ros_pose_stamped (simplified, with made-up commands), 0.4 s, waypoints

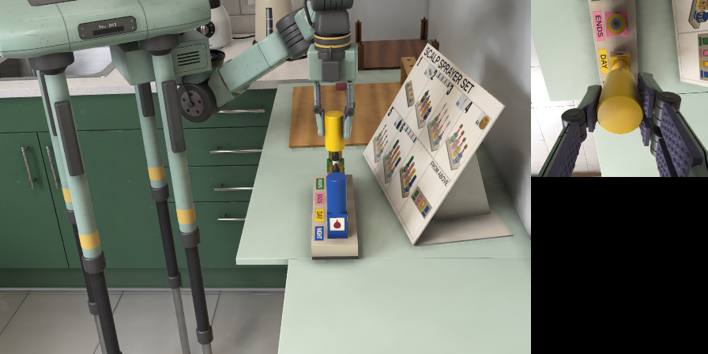R 298 -570 1120, 0 1 -100, 83 -55 0, 34. Base. Camera -245 -1577 1585, 33 83 -44, 91 -40 -7
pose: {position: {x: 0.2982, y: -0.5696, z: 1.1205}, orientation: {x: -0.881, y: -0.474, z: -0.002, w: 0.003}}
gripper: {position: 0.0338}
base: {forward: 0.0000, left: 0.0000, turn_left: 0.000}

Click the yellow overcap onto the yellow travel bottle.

pose: {position: {x: 0.2972, y: -0.5737, z: 1.0972}, orientation: {x: -0.881, y: -0.473, z: 0.006, w: -0.001}}
gripper: {position: 0.0000}
base: {forward: 0.0001, left: 0.0003, turn_left: 0.000}
